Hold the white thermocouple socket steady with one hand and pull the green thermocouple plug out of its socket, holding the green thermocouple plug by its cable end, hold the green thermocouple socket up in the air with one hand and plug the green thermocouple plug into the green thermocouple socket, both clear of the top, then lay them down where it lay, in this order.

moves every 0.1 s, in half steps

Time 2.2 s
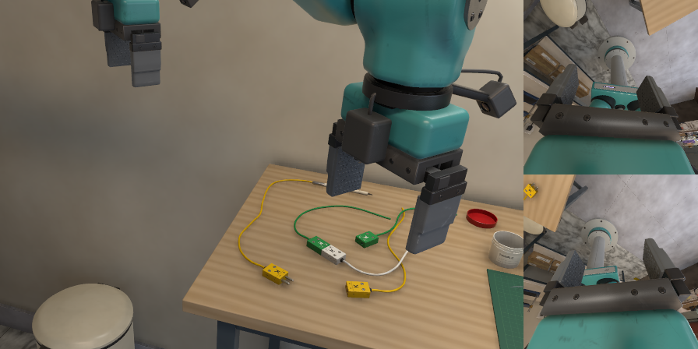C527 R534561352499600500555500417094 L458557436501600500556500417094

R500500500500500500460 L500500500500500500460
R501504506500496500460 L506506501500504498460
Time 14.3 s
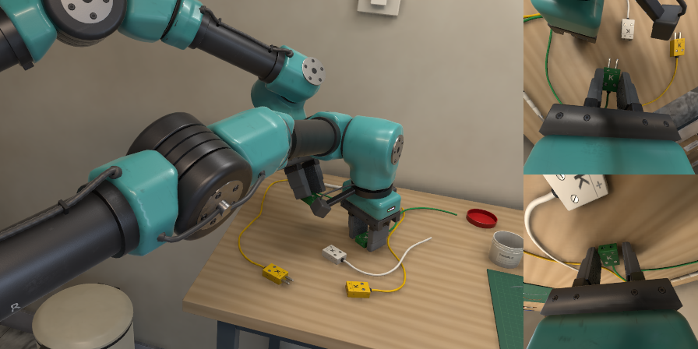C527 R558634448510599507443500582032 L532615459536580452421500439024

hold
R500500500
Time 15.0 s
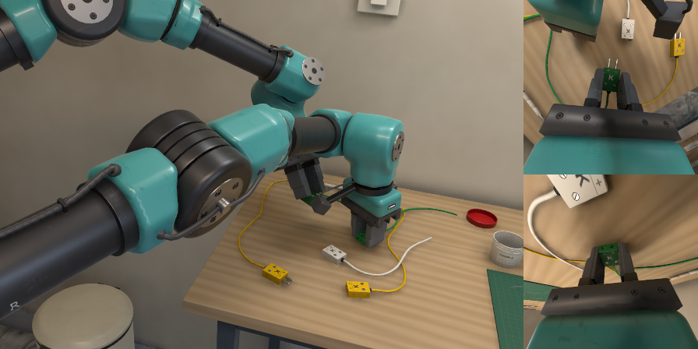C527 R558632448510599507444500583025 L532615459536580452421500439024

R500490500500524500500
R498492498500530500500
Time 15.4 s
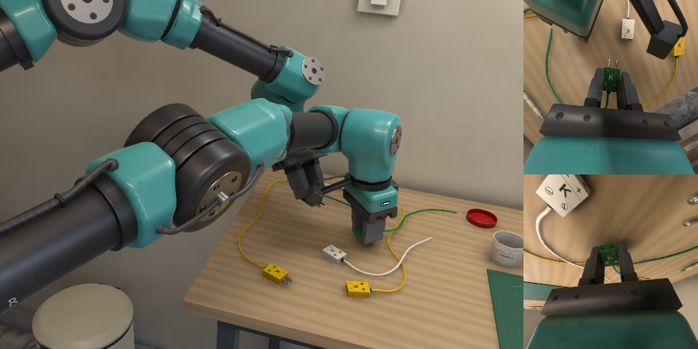C527 R558631448511599504465500594025 L532615459536580452421500439024

R497494492500534500500
R495496493500534500500
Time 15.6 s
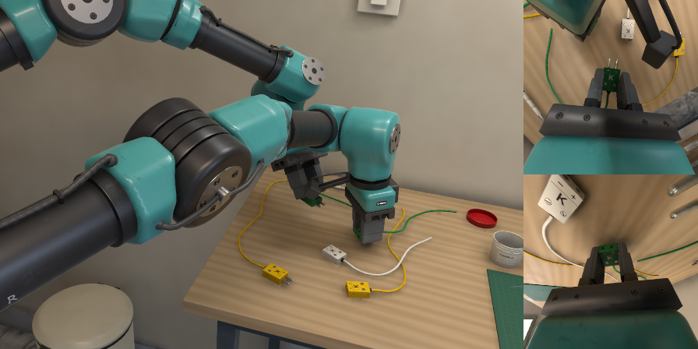C527 R558630447512599503478500598025 L532615459536580452421500439024

R493496493500534500500
R495498493500534500500
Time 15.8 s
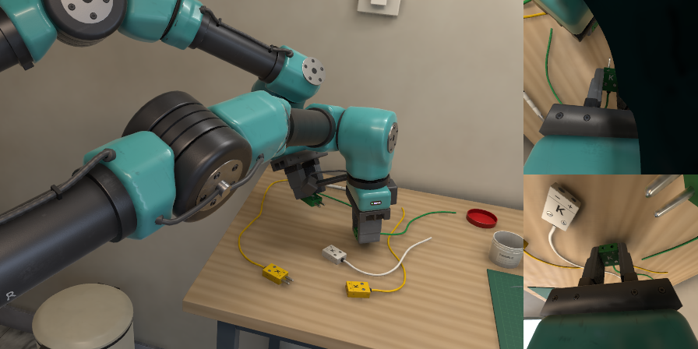C527 R557630446512599501491500600025 L532615459536580452421500439024

R495498493500534500500
R493500493500534500500
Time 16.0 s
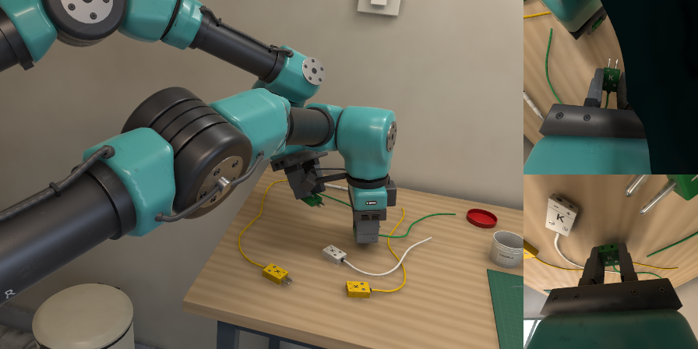C527 R556630445512599499504500600025 L532615459536580452421500439024

R493500493500534500500
R495502493500534500500
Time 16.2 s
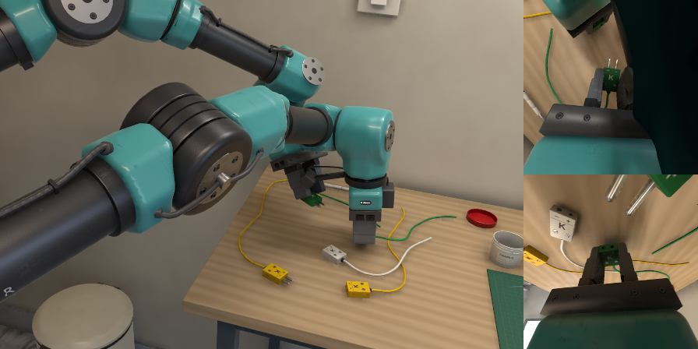C527 R555630444512599498518500598025 L532615459536580452421500439024

R495504493500534500500
R493502493500536500500
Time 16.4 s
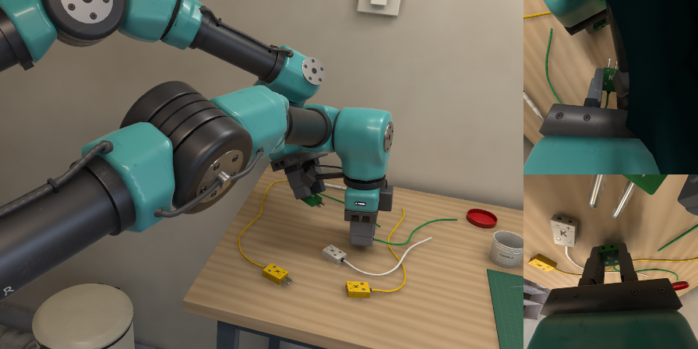C527 R555630443512599496531500595025 L532615459536580452421500439024

R493502495500534500500
R495504494500534500500
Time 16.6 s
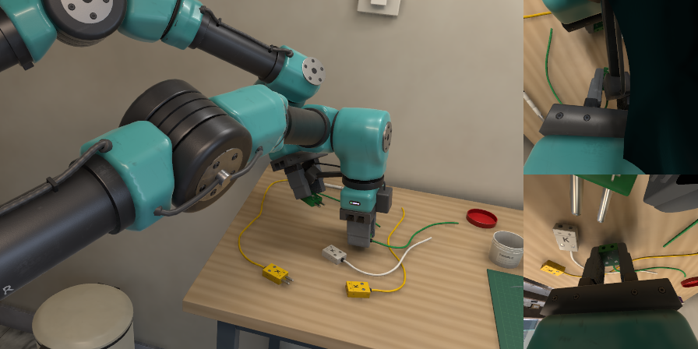C527 R554630443511599495543500590025 L532615459536580452421500439024

R495506493500534502500
R495506494500534502500
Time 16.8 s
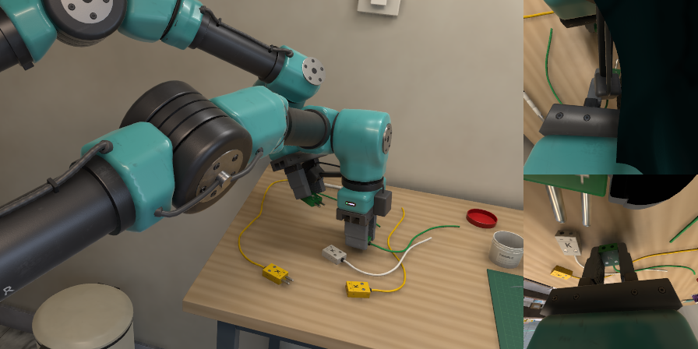C527 R554631442510599493555500584025 L532615459536580452421500439024

R498508496500534500500
R498508498500528500500
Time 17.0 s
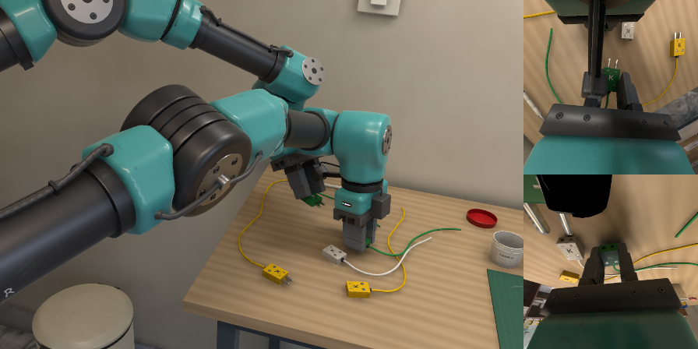C527 R553632442509599492565500576025 L532615459536580452421500439024

R498506498500522500500
R500508498500512500500
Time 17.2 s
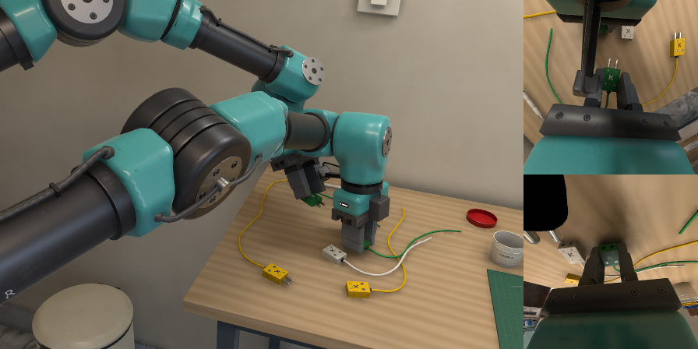C527 R553633442508599491570500571025 L532615459536580452421500439024

R500508500500504500500
R500506500
